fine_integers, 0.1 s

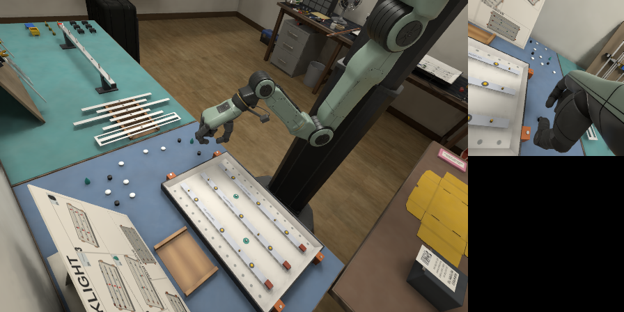R 464 -257 878, 5 -2 -100, 87 -48 6, 14, tips 22 32 128, 24 77 130, 8 53 89, -13 48 79. Base. Camera 975 104 1469, -63 -32 -70, -63 74 23
46416,-25725,87826,26669,15747,533,1402,2222,3152,12821,2370,7658,12997,817,5270,8940,-1341,4820,7928,0,0,0

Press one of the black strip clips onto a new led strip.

44152,-29182,87616,27065,15040,515,1012,2193,3513,12855,2345,7575,13025,816,5274,8935,-1341,4897,7979,-20,0,-2
